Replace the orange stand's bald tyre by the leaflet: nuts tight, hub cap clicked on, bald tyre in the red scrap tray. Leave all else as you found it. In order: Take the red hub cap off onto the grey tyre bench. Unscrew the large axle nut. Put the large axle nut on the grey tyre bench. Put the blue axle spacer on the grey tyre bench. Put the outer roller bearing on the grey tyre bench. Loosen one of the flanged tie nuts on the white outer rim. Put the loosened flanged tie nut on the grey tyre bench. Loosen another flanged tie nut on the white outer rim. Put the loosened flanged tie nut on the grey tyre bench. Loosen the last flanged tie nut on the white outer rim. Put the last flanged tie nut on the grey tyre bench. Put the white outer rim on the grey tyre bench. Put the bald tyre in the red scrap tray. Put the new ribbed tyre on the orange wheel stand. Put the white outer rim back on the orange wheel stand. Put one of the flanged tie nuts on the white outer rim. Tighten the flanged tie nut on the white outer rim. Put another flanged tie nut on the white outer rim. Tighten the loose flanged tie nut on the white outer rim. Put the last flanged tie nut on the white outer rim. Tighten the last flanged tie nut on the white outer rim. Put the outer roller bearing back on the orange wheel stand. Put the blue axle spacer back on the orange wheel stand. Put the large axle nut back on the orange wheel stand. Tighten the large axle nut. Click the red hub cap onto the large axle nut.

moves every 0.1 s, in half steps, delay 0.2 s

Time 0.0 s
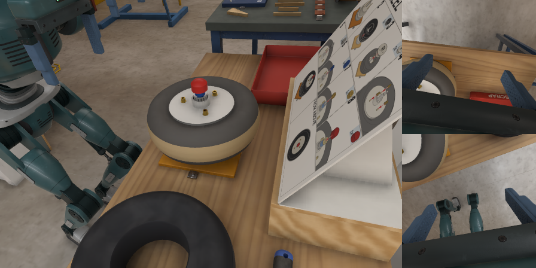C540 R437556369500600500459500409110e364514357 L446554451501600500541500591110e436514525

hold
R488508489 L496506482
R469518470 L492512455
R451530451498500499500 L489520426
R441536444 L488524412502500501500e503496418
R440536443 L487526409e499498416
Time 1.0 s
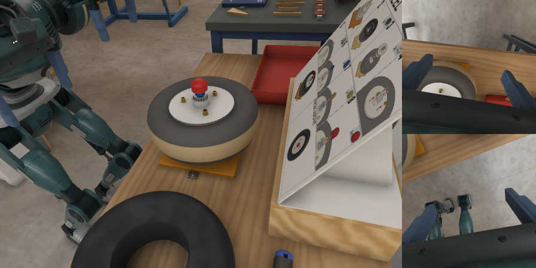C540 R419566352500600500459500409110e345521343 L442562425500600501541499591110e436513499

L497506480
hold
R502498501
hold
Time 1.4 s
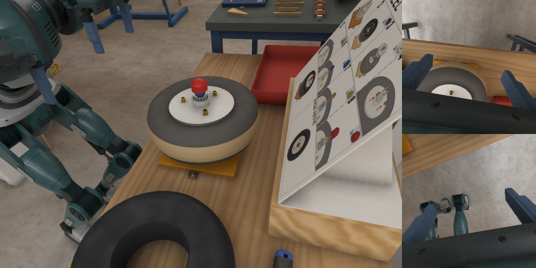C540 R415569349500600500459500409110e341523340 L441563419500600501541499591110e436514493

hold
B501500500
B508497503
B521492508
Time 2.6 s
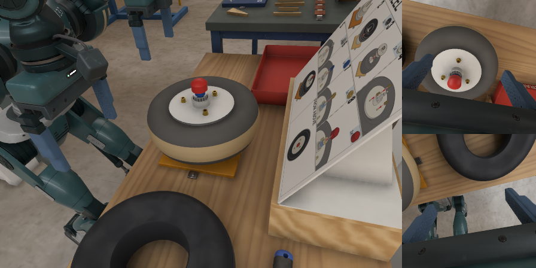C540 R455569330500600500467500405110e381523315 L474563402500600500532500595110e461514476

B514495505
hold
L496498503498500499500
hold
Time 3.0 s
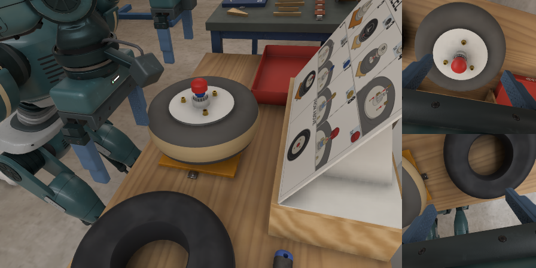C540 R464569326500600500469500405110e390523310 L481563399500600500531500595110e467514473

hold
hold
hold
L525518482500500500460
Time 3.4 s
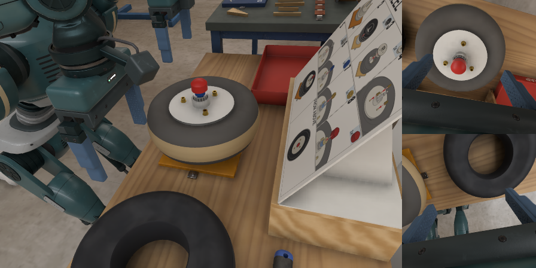C540 R463569327500600500469500405110e390523310 L481563400500600500531500595110e467514473

L549540463500500500460
L550566461500500500460
L536578471500500500460
L518568487498500499465
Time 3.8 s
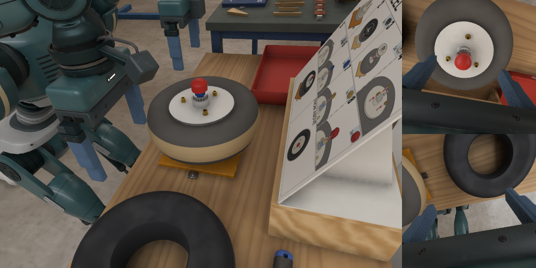C540 R463569326500600500469500405110e390523310 L487569395500600500530500595095e468517469

L507552495
L500536500e504506502
L499530502
L498516499
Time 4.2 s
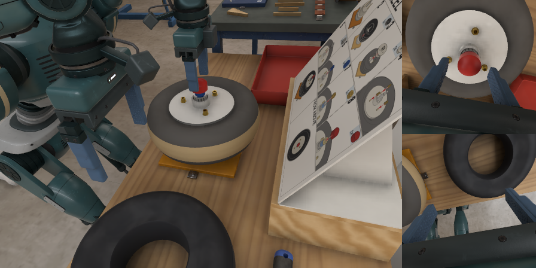C540 R463569326500600500469500405110e390523310 L490582392500600499531501595059e472525465

L500506500
L500500500
L500500500500500500460
L500500500500500500460
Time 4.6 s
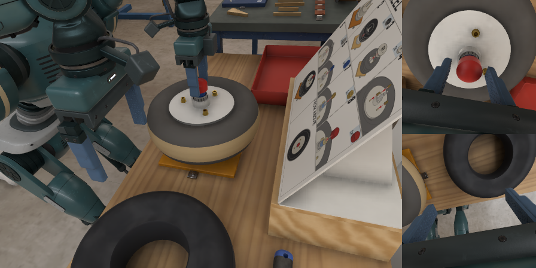C540 R463569326500600500469500405110e390523310 L490585392500600499531501595055e472525465

L500500500500500500460
L500500500500500500460
L500500500500500500490
L500500500500500500490
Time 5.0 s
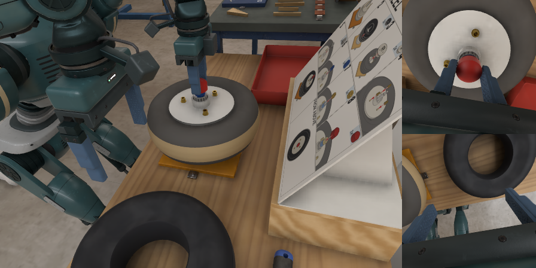C540 R463569326500600500469500405110e390523310 L490585392500600499531501595037e472525465

L500500500500500500490
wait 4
L500478500
L500456504
L503440529
L504454556
L508486583
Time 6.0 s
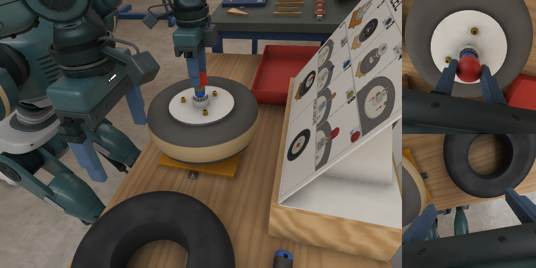C540 R463569326500600500469500405110e390523310 L490579393500600499531501595037e471524466

L508518600e508496597
L509534607e505504602
L509534607e500510602
L509536607e497518600
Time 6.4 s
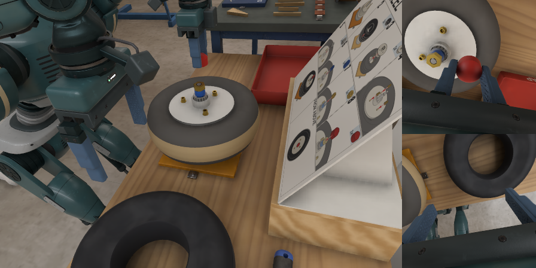C540 R463569326500600500469500405110e390523310 L492579414501600499531501595037e472521487

L509534607e491522597
L509534607e485526596
L510534605e478528593
L510536605
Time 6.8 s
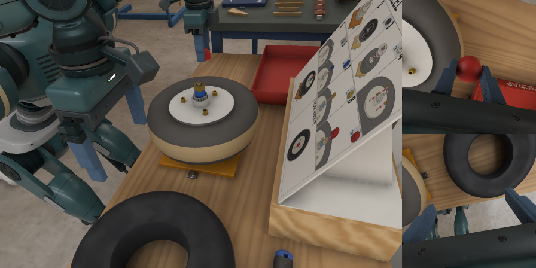C540 R463569326500600500469500405110e390523310 L494585433501600499531501595037e471524503

L510536605
L508544600
L507558590
L506580569e478542550
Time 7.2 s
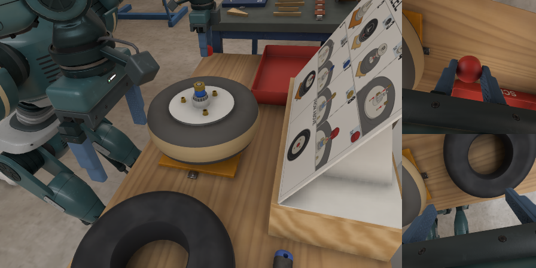C540 R463569326500600500469500405110e390523310 L496593456501600499530501595037e466532522

L505594546e491540529
L502600522e506552514
L501596507e512546504
L500584500
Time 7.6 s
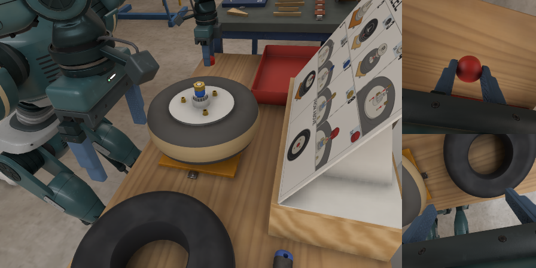C540 R463569326500600500469500405110e390523310 L497613469500600500530500595037e462544534

L500568500
L500552500
L500538500
L500520500
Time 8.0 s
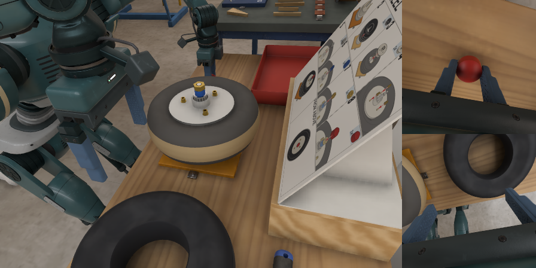C540 R463569326500600500469500405110e390523310 L497628469500600500530500595037e464550533

hold
L500504500
hold
L500504500500500500518
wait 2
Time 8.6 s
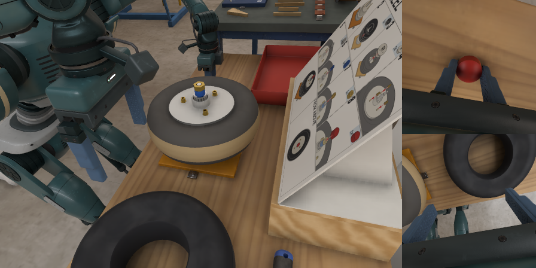C540 R463569326500600500469500405110e390523310 L497630469500600500531500595037e465551533

hold
L500494500
L500464500
L500428500
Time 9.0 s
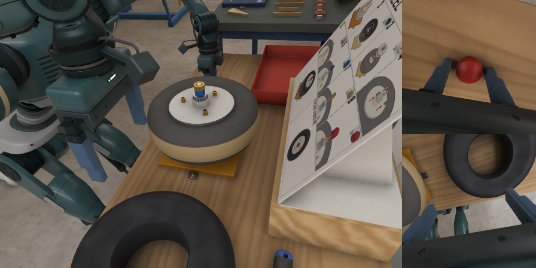C540 R463569326500600500469500405110e390523310 L497631469500600500531500595055e465551532

L500402500e483468511
L500392496e486462506
L499390481e495460493
L496396464500502500480e506458476
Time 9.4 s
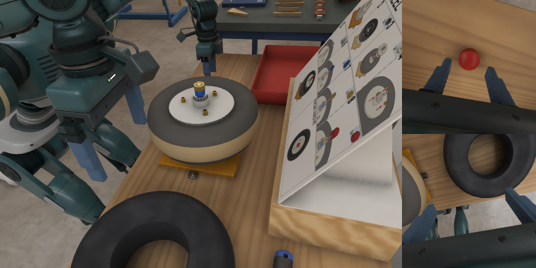C540 R463569326500600500469500405110e390523310 L497615469501600500530500595055e462545535

L494414438e521452452
L493432415e532450431
L493450399e538456416
L491460393e534460410
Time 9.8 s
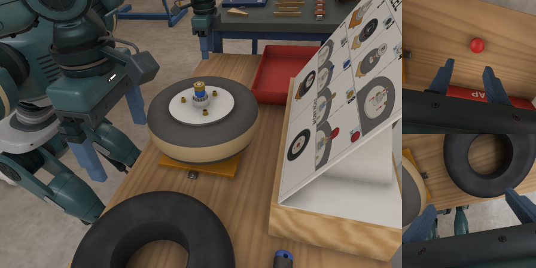C540 R463569326500600500469500405110e390523310 L496597462501600499531500595042e463538530

L489466392e530464405
L490466391500498500500e525468402
L492466392e518472401
L492466392e510476399
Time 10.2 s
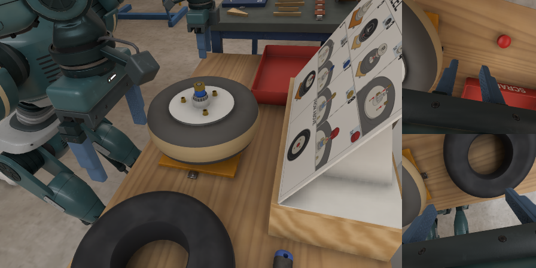C540 R463569326500600500469500405110e390523310 L494587440501600500531500595035e471529511

L489466392e504478398
L489466392
L491464393
L492472396
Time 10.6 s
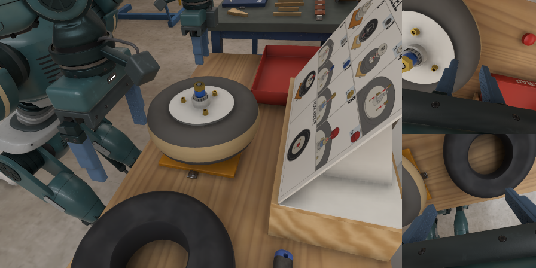C540 R463569326500600500469500405110e390523310 L492580417500600500531500595035e473524490

L493502415
L495536441
L499552472e504518475
L500548491e506512494
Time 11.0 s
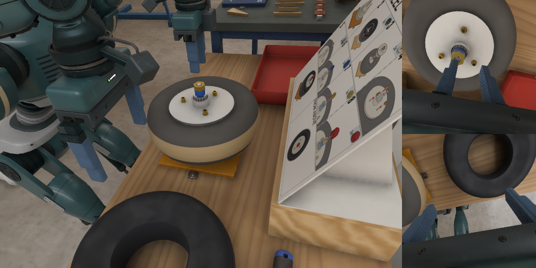C540 R463569326500600500469500405110e390523310 L490575396500600500531500595035e472523469

L500528500
L501512503
hold
hold
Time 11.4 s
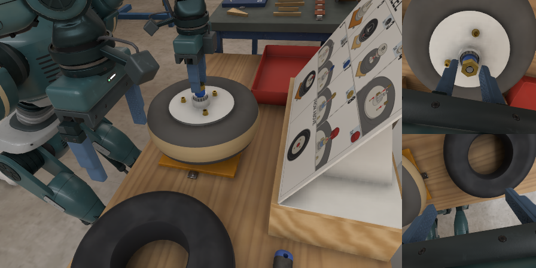C540 R463569326500600500469500405110e390523310 L490584392500600500531500595035e473527466

L500498500500500500465
hold
hold
hold
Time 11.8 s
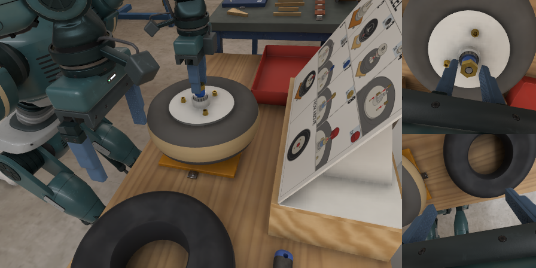C540 R463569326500600500469500405110e390523310 L490584393500600500531500595033e473527466

L500500500500494500500
L500500500500462500500
L500500500500424500500
L500500500500396500500
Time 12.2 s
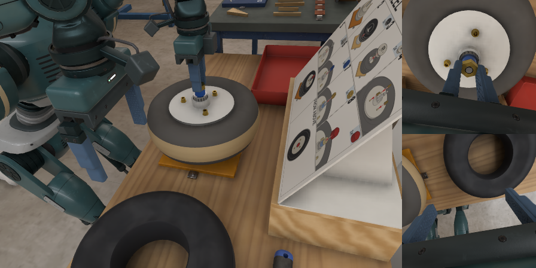C540 R463569326500600500469500405110e390523310 L490584392500600500529500596023e473527466

L500500500500386500500e483476493
L500500500500384500500
L501500498500384500500
L501500498500384500500e481476492
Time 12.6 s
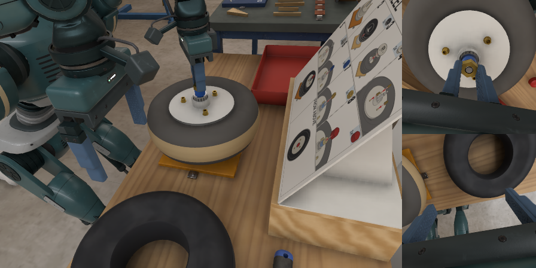C540 R463569326500600500469500405110e390523310 L490584392500600500465500594023e471523465

L501500498500384500500
L501500498500384500500
L501500498500384500500e477476488
L501500498500384500500
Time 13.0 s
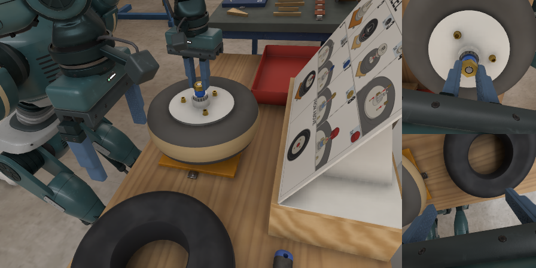C540 R463569327500600500469500405110e390523310 L490584392500600500407501537023e467518463

L501500498500382500500
L501500498499382502500e488490493
L501498498499384502500e498498499
L501498498500384500500e504504502
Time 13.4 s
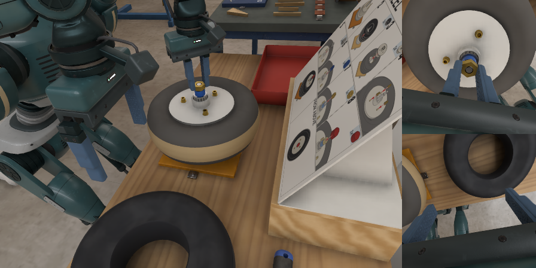C540 R463569326500600500469500405110e390523310 L490584392500600500416500446023e462513461

L501498498500384500500
L501498498498384499500e500500500
L501498498498384499500e505502503
L501498498499384502500
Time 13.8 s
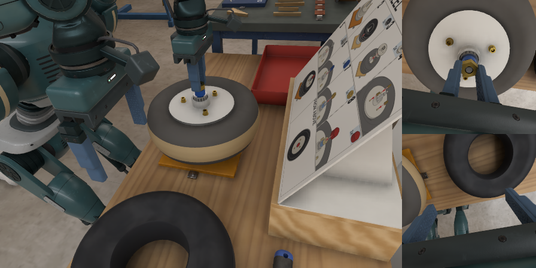C540 R463569326500600500469500405110e390523310 L490584392500600500473500404023e462513460

L501498498500384500500e498498499
L501498498500384500500e505504503
L501498498499384502500
L501498498500384500500
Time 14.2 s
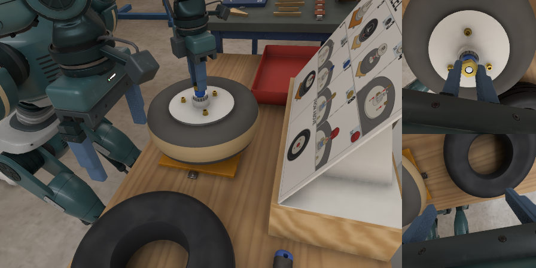C540 R463569326500600500469500405110e390523310 L490584392500600500561500421023e462513460

L501498498500392500512
L501498498500430500500
L500500500500478500500
L499502502500520500500
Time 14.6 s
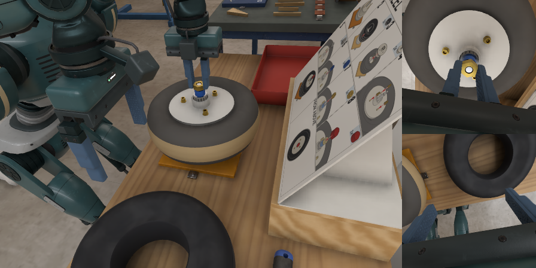C540 R463569326500600500469500405110e390523310 L490584392500600500598499480027e459511458

L499502502500548500500
L499500502500578500500
L500500500500602500500
L500500500500614500500
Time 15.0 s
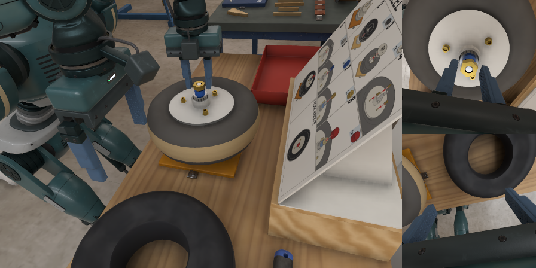C540 R463569326500600500469500405110e390523310 L490584392500600499597499476035e460511459

L500500500500616500500
L500500500500616500500
L500500500498616499500
L500500500498616499500
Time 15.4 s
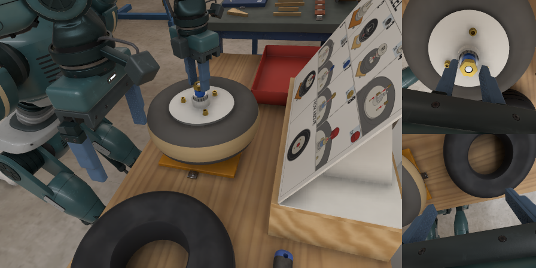C540 R463569326500600500469500405110e390523310 L490584392500600500544500410035e466517463

L500500500500616500500
L500502500501616498500
L502502501501616498500e513520505
L500500500500616500500
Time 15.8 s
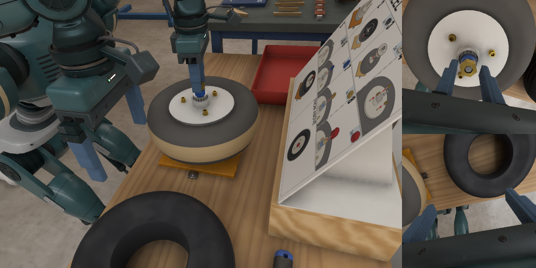C540 R463569326500600500469500405110e390523310 L490584392500600499462500407035e471523465

L500500500500616500500
L500500500500616500500
L500500500500616500500e510518503
L500500500500616500500
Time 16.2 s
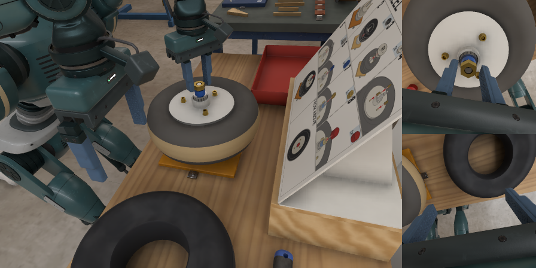C540 R463569326500600500469500405110e390523310 L490584392501600500406500466035e474527466

L500500500500618500500
L500500500500618500500
L500500500500616500500
L500502500500616500500e505514503
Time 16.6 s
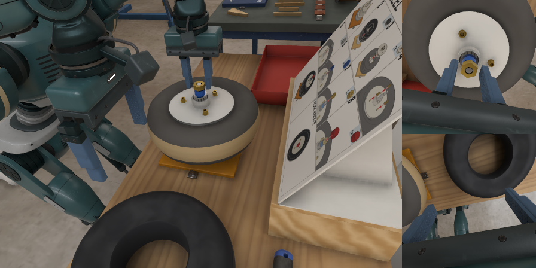C540 R463569326500600500469500405110e390523310 L490584392500600500412500547035e476532466

L500502500500616500500
L500500500498616499500
L500500500500616500500
L500500500500616500500
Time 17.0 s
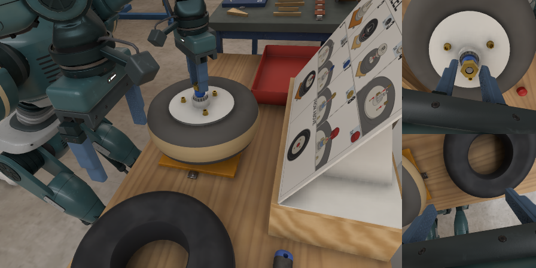C540 R463569326500600500469500405110e390523310 L490584392500600500466500594035e477534466

L500500500500608500465e504510502
L502500501500570500500
L500500500500530500500
hold
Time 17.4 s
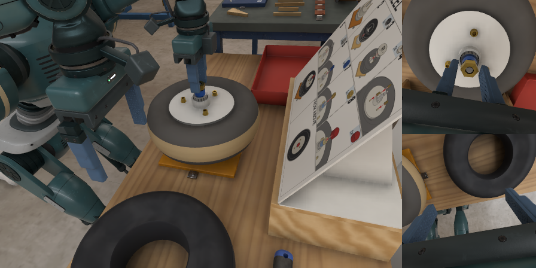C540 R463569326500600500469500405110e390523310 L490584393500600499551500586026e478537466

hold
L500500500500452500500
L500500500500406500500
L500500500500384500500
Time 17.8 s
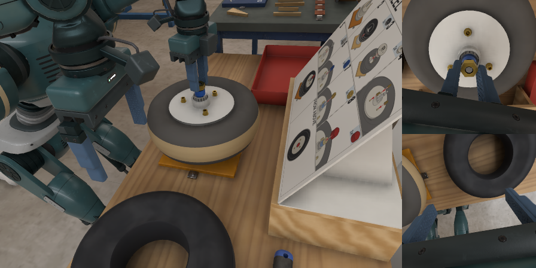C540 R463569326500600500469500405110e390523310 L490584393500600499554500584025e478537466

L500500500500384500500
L500500500500384500500e492480502
L500500500500384500500
L500500500502384501500
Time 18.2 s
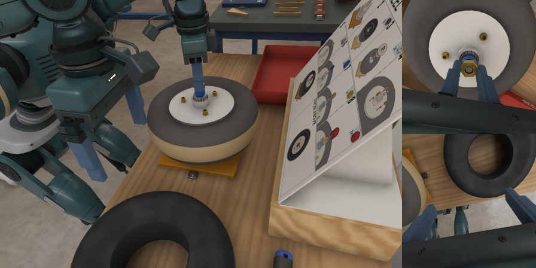C540 R463569326500600500469500405110e390523310 L490584393500600499486501599025e477535467

L500500500499384502500
L500500500499382502500
L501500498500382500500e488476496
L501500498502384501500
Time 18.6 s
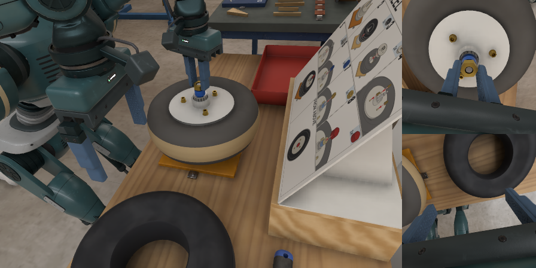C540 R463569326500600500469500405110e390523310 L490584393500600499412501547025e475531467

L501500498500384500500
L501500498500384500500
L501500498500384500500
L501500498500384500500e482474495
